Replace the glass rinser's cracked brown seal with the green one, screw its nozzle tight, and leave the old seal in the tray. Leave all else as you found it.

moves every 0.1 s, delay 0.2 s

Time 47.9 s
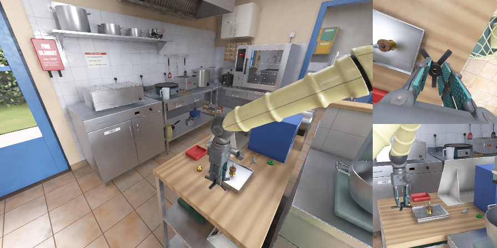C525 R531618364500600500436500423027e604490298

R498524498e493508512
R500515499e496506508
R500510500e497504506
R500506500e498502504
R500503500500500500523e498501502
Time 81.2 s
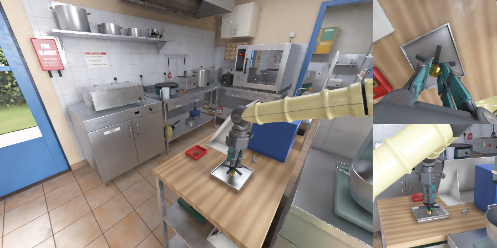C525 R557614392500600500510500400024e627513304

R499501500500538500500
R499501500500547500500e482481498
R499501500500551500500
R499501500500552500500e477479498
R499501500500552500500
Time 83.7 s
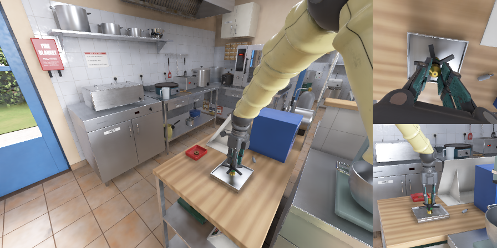C525 R557615392499600500582501557027e547480299

R501500499500498500500
R501500499500487500500
R500499500500474500500
R500500500500461500500e533498500
R500500500500450500500
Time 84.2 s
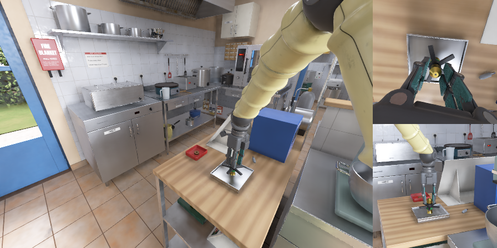C525 R557615392500600500575500566034e551479299

R499500501500445500500e548503500
R499500501500445500500
R500500500500445500500
R500500500499444500500e547510502
R499500500499445500500
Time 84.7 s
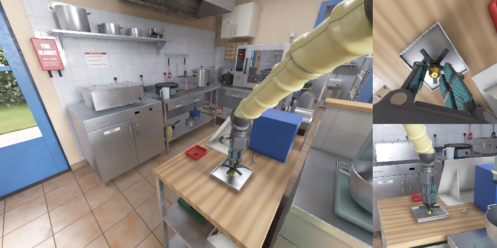C525 R557614392500600500491500600034e574481299

R500500501500445500500e546515502
R499501500500445500500
R500500499499445500500
R500500500499445500500e541522503
R499500500500445500500
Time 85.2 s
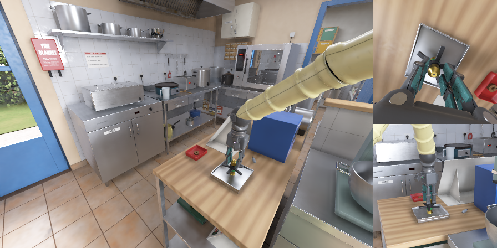C525 R557615392500600500410500543034e597489301

R500500500500445501500
R499500499499445500500e534524504
R499500500499444500500
R500501500500445500500
R500500500500445500500e526524503
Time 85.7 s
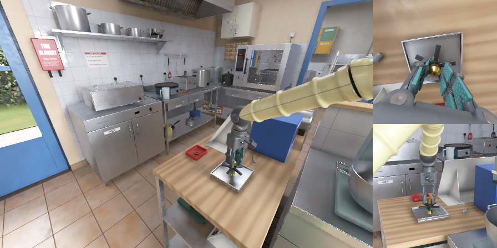C525 R557615392500600500416500445034e616502303

R499499499500444500500
R500500500499445500500e521524503
R500501500499445500500
R499500500500445500500e518523503
R499500500500445500500
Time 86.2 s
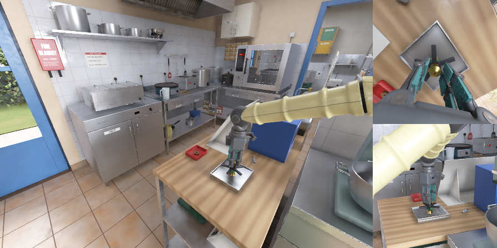C525 R557614392500600500515500401034e628514304

R500500499500446500500e514520503
R500500500500447500500
R500500500500447500500e511519503
R500499500499448500500
R500499500499457500500e508515502
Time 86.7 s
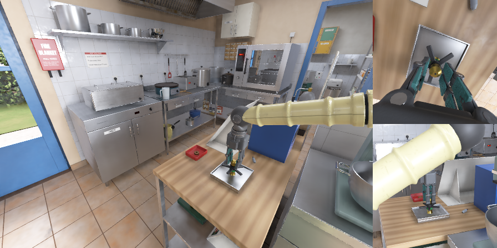C525 R557615392500600500587500450034e635525306

R499500500500470500500
R499500500500484500500
R499500500500494500500
hold
R500500499500500500482
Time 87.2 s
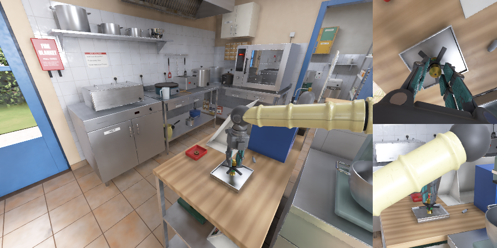C525 R557614392500600500600500506034e638529306

hold
hold
hold
hold
hold
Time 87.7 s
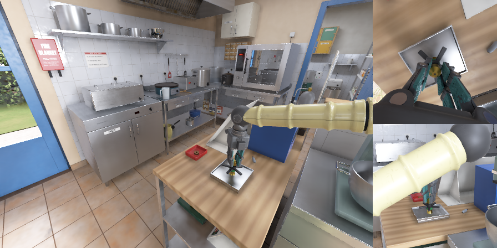C525 R558614392500600500600500506024e638529306

R499500500500513500490
R499500500500527500500e496493500
R498501500500539500500
R498501500500548500500e492486498
R498501500501553500500
R498501500501553500500e489483497
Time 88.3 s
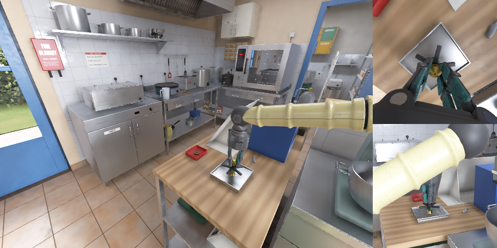C525 R557615392500600500589500454024e635524306

R498502500500554500500
R498502500500555500500e486480498
R498502500501556500500
R498502500501556500500e483479497
R498502500501556500500
